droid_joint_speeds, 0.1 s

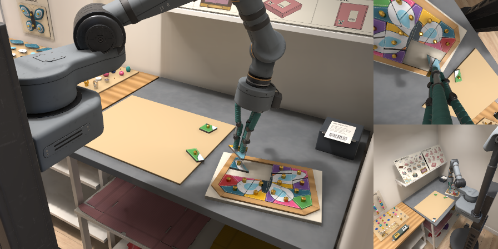R joints 8 36 58 93 -9 43 40, 484 -270 84, -8 11 -99, -99 12 9, 11. Torso joints 862. Base. Camera -350 -589 666, 74 45 -50, 52 -85 1

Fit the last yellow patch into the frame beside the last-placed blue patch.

[0.20, -0.18, 0.39, -0.54, -0.02, 0.21, 0.16, 1.00, 0.000, 0.000, 0.000, 0.00]
